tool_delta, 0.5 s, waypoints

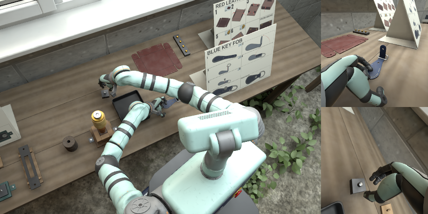R -161 1141 638, 1 100 -1, -85 1 53, 26, tips 13 20 105, 20 58 105, 5 58 105. L 136 1195 557, 66 74 -13, -14 -5 -99, 29, tips 13 -11 91, 13 -68 91, 5 -37 62. Base. Camera 1199, 8 90 43, 100 -9 0

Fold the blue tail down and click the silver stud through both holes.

R502502502498500500501t500500501i500500501m500500500 L497500503499500499501t500500500i498497502m500500501 B500500500
